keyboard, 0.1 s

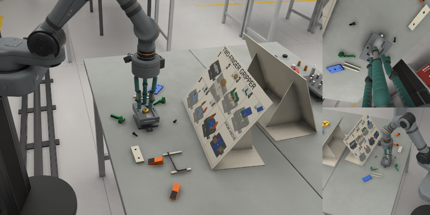R -24 692 1012, 0 100 0, 6 0 -100, 32. Base. Camera 777, 3 57 82, 100 -6 0

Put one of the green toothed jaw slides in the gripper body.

> a17 r2 s4
